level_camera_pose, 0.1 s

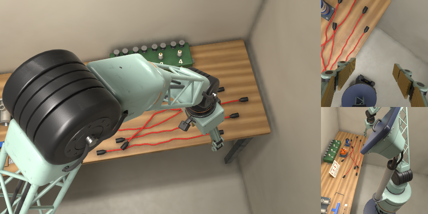R 152 1117 350, 17 98 -6, 57 -15 -81, 104. Base. Camera 1438, 0 93 37, 100 0 0
R538779338517598494557485419104 B500500500

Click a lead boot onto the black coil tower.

R543785346528596495552480417064
